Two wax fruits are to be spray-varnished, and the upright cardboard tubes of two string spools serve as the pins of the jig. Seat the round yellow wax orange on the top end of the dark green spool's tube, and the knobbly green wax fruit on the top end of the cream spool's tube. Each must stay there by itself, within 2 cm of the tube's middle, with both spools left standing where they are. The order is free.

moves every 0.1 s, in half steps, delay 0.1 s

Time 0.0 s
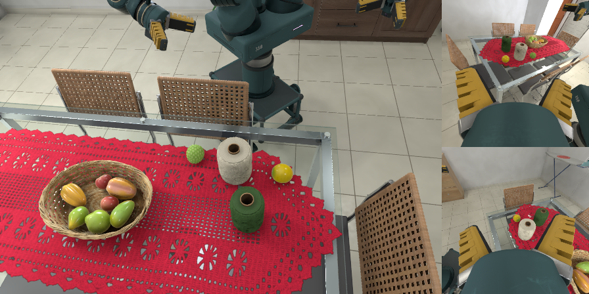C553 R464603425578532447450482415087e465537506 L606623459429524434431496573087e619552548

hold
R499514497504504502500
R498536490509510504500
R496562483515518506500
R495580481520526510500
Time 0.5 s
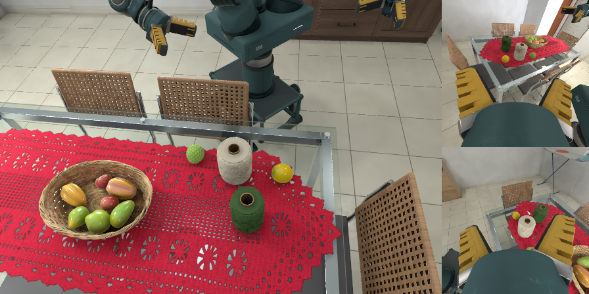C553 R463608424575536445447484417087e464537505 L606623460429524434431496573087e619552548

R493586480523528512500
R493586480525530513500
R491586479525530513500
R493584480525530513500
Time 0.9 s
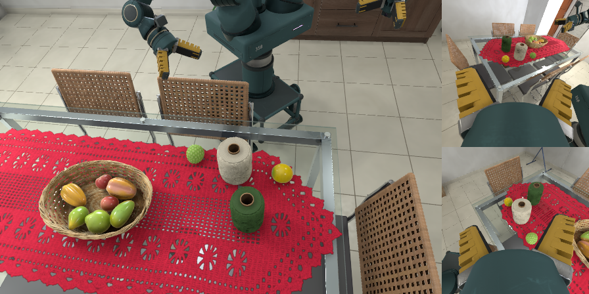C553 R462625419560551438432492427087e463539500 L606623459429524434431496573087e619552548

R495580481523530512500
R495578481522530514500
R493580482522530514500
R493580482525530513500
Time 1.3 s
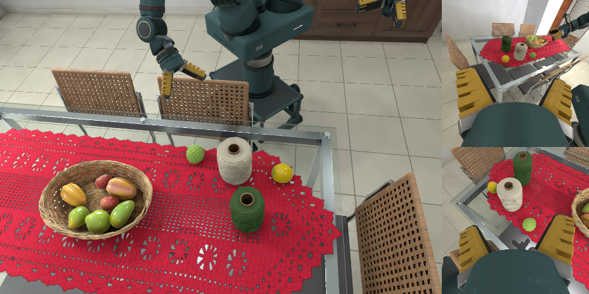C553 R461642415542566437419497442087e461542493 L606623459429524434431496573087e619552548

R493582480525530513500
R494580478523530512500
R493582480523530512500
R493584480523530512500
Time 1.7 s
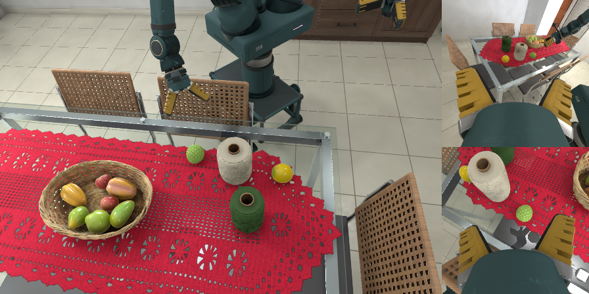C553 R459659411523579443408498460087e460548483 L606623459429524434431496573087e619552548

R494584478522528514500
R494586478525528513500
R495576481521524511500
R494556482514520508500
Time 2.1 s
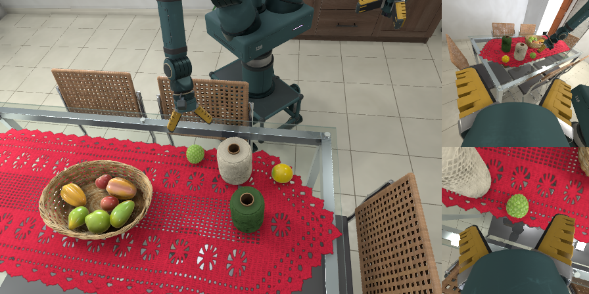C553 R458677407506589455402495479087e462557468 L606623459429524434431496572087e619552548

R498532488508512506500
hold
R498502499
hold
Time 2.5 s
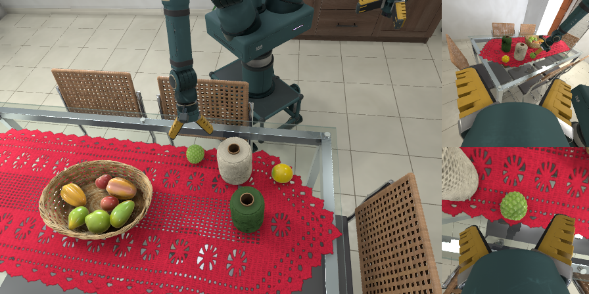C553 R458683405500591459401493486087e467562460 L606623459429524434431496573087e619552548

hold
R502514490
R504536476
R504556465
R503568462
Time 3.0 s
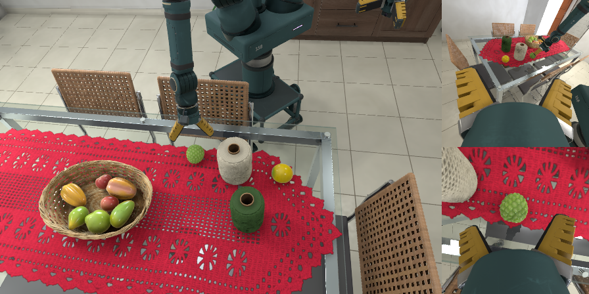C553 R458686403500591459401493486087e468565457 L606623460429524434431496573087e619552548

R501560468497500501500
R500542478497500501460
R501522487500500500460
R498510495500500500460e493510497
